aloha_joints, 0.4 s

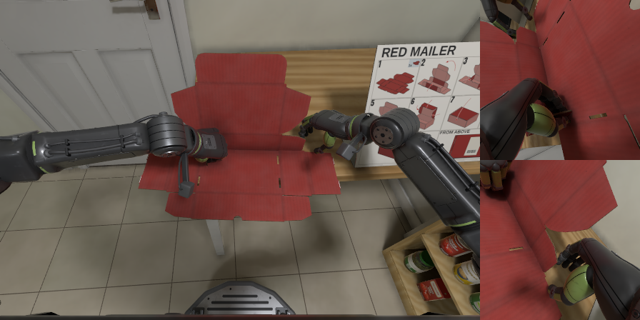R joints 26 45 -27 108 57 -57 -4, 510 -198 839, 17 14 -98, 79 58 22, 40, tips 15 20 124, 21 74 126, 4 76 125, -13 76 122, -27 78 109. L joints 70 40 -90 114 44 -59 1, 472 89 818, 38 29 -88, -32 93 17, 0, tips 14 -36 124, 22 -49 122, 5 -51 123, -10 -43 56, -22 -42 51. Torso joints 373. Base. Head 0 54. Camera 92 -1 1333, 59 0 -81, 0 -100 0
[1.230, 0.701, -1.566, 1.981, 0.772, -1.022, 0.018, 0.00, 0.014, -0.036, 0.124, 0.022, -0.049, 0.122, 0.005, -0.051, 0.123, -0.010, -0.043, 0.056, -0.022, -0.042, 0.051, 0.461, 0.788, -0.478, 1.879, 0.989, -1.003, -0.063, 0.42, 0.015, 0.020, 0.124, 0.021, 0.074, 0.126, 0.004, 0.076, 0.125, -0.013, 0.076, 0.122, -0.027, 0.078, 0.109, 0.373, 0.000, 0.000, 0.000, 0.000, 0.944]

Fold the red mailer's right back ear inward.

[1.214, 0.701, -1.580, 1.957, 0.763, -1.010, 0.009, 0.00, 0.017, -0.052, 0.119, 0.022, -0.049, 0.122, 0.005, -0.051, 0.123, -0.010, -0.043, 0.056, -0.022, -0.042, 0.051, 0.497, 0.829, -0.506, 1.799, 1.342, -1.009, -0.480, 0.52, 0.015, 0.014, 0.124, 0.021, 0.078, 0.126, 0.004, 0.079, 0.125, -0.013, 0.080, 0.122, -0.027, 0.082, 0.109, 0.373, 0.000, 0.000, 0.000, 0.000, 0.944]
